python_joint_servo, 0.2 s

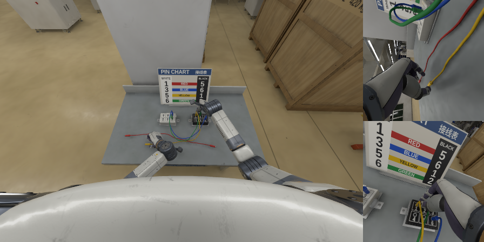R joints 20 12 -27 85 8 -60 44, 608 -107 90, 5 27 -96, 98 -18 0, 0, tips 13 40 126, 17 54 126, 7 44 66, -10 42 58, -22 41 52. L joints 0 13 -45 96 -49 -89 43, 410 193 34, -1 66 -75, -99 -13 -10, 21, tips 15 -22 124, 15 -72 125, 7 -44 74, -10 -40 66, -22 -39 59. Torso joints 853. Base. Head 0 58. Camera 119 0 750, 53 0 -85, 0 -100 0
right.servo_j([0.353, 0.208, -0.472, 1.491, 0.137, -1.055, 0.764])
right.gripper.move(0.000)
right.move_thumb(0.013, 0.040, 0.126)
right.move_index(0.017, 0.054, 0.126)
right.move_middle(0.007, 0.044, 0.066)
right.move_ring(-0.010, 0.042, 0.058)
right.move_little(-0.022, 0.041, 0.052)
left.servo_j([-0.008, 0.226, -0.792, 1.676, -0.847, -1.558, 0.747])
left.gripper.move(0.021)
left.move_thumb(0.015, -0.022, 0.124)
left.move_index(0.015, -0.072, 0.125)
left.move_middle(0.007, -0.044, 0.074)
left.move_ring(-0.010, -0.040, 0.066)
left.move_little(-0.022, -0.039, 0.059)
torso.move(0.853)
base.move(0.000, 0.000, 0.000)
head.move(0.001, 1.011)

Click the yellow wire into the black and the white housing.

right.servo_j([0.354, 0.208, -0.472, 1.488, 0.137, -1.054, 0.764])
right.move_thumb(0.016, 0.051, 0.123)
right.move_index(0.018, 0.042, 0.123)
right.move_middle(0.007, 0.043, 0.066)
right.move_ring(-0.010, 0.042, 0.059)
left.servo_j([-0.004, 0.238, -0.854, 1.612, -0.908, -1.531, 0.735])
left.gripper.move(0.015)
left.move_thumb(0.015, -0.026, 0.124)
left.move_index(0.015, -0.067, 0.125)
left.move_ring(-0.010, -0.040, 0.065)
head.move(-0.002, 1.010)
